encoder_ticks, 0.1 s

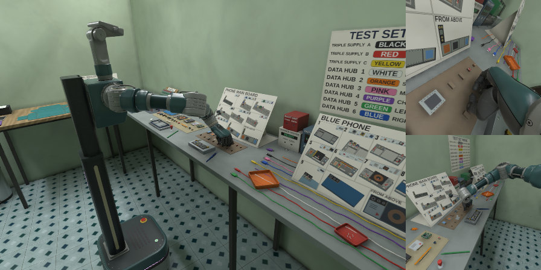R joints 86 50 -111 98 -130 90 -49, 552 -306 1, 4 -4 -100, 29 -96 5, 3, tips 18 33 106, 18 59 108, 7 43 71, -10 41 63, -21 40 57. Torso joints 694. Base. Camera -192 -1189 565, 51 76 -39, 82 -58 -5
3028,2613,784,3163,573,3071,1489,3,18,33,106,18,59,108,7,43,71,-10,41,63,-21,40,57,694,0,0,2048

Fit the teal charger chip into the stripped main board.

3027,2618,783,3171,571,3073,1492,3,18,33,106,18,59,108,7,43,70,-10,41,63,-21,40,57,694,0,0,2048
